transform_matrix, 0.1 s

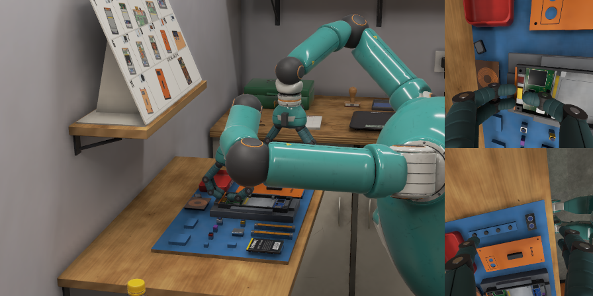R 386 -145 981, 0 0 -100, -99 17 0, 126, tips 0 -75 146, 12 74 147, -12 74 147. L 511 61 937, 25 0 -97, -97 -1 -25, 9, tips 0 14 129, 12 -12 131, -12 -12 131. Base. Camera 89 1681 1602, 24 -92 -30, -97 -25 -2
right matrix: -0.166 -0.986 -0.001 0.386 -0.986 0.166 -0.002 -0.145 0.002 0.001 -1.000 0.981; gripper: 0.126; thumb: 0.000 -0.075 0.146; index: 0.012 0.074 0.147; middle: -0.012 0.074 0.147
left matrix: 0.006 -0.969 0.248 0.511 -1.000 -0.006 0.004 0.061 -0.002 -0.248 -0.969 0.937; gripper: 0.009; thumb: 0.000 0.014 0.129; index: 0.012 -0.012 0.131; middle: -0.012 -0.012 0.131
base: 0.000 0.000 0.000

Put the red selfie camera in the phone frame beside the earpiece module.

left gripper: 0.013; thumb: 0.000 0.015 0.129; index: 0.012 -0.014 0.131; middle: -0.012 -0.014 0.131
